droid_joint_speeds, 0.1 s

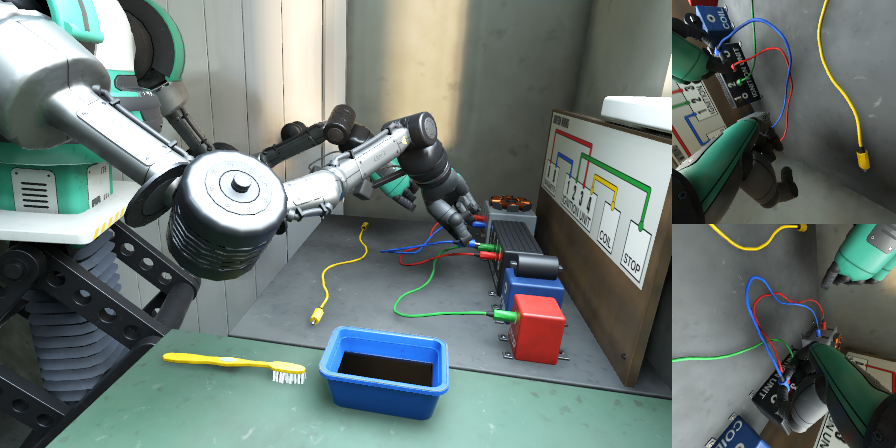R joints 56 19 -55 84 33 -67 -43, 617 -45 69, 54 -39 -74, 25 92 -30, 2, tips 18 34 107, 18 57 108, 7 45 63, -10 43 56, -22 42 51. L joints 27 22 -28 108 1 -81 -48, 561 205 83, 47 68 -56, -56 72 41, 14, tips 17 -26 106, 17 -67 108, 7 -43 74, -10 -40 66, -22 -39 60. Torso joints 274. Base. Camera 327 -691 329, 10 94 -32, 99 -10 1

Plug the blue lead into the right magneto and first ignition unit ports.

[0.00, 0.00, 0.00, 0.00, 0.00, 0.00, 0.00, 0.99, 0.000, 0.000, 0.000, 0.000, 0.000, 0.000, 0.000, 0.000, 0.000, 0.000, 0.000, 0.000, 0.000, 0.000, 0.000, -0.35, -0.03, 0.24, 0.26, -0.18, -0.02, 0.53, 0.85, 0.000, 0.000, 0.000, 0.000, 0.000, 0.000, 0.000, 0.000, 0.000, 0.000, 0.000, 0.000, 0.000, 0.000, 0.000, 0.000, 0.000, 0.000, 0.00]
